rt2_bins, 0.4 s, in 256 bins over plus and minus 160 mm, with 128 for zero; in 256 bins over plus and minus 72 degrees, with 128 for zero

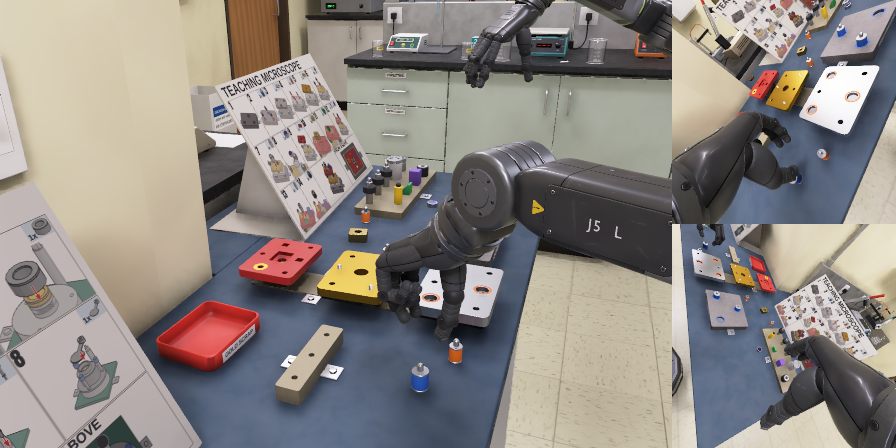R 415 -304 234, 0 0 -100, 71 70 0, 96, tips 15 -12 123, 21 106 124, 4 106 125, -13 107 122, -28 104 102. L 400 338 70, 0 0 -100, -85 52 0, 36, tips 15 -21 125, 24 -72 125, 6 -73 126, -10 -40 66, -22 -39 59. Base. Camera 265 906 439, 36 -85 -40, -92 -38 -2

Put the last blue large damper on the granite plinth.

0 128 128 128 128 128 128 0 128 128 128 128 128 128 128 128 128 128 128 128 128 128 128 124 152 118 128 128 130 159 128 128 128 128 128 128 128 128 128 128 128 128 128 128 128 128 128 128
